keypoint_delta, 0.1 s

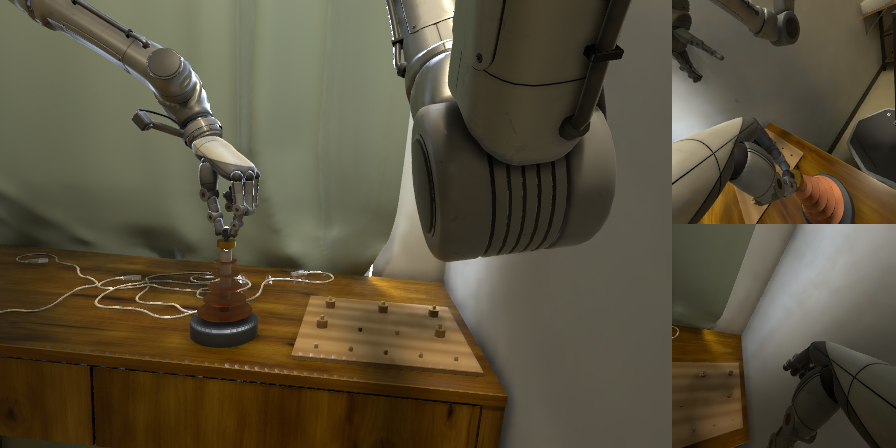R 181 -47 567, 0 100 0, 69 0 73, 104, tips 9 -10 133, 25 112 135, 7 113 135, -11 113 131. L -167 139 658, 3 100 -2, -89 3 46, 3, tips 16 -37 135, 17 -65 135, 7 -47 78, -11 -44 69. Camera 323, 1 18 98, 100 -7 0

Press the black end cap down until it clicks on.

R500500500 L501497500503500497495500502t501496499i500502499m500500499r500500499
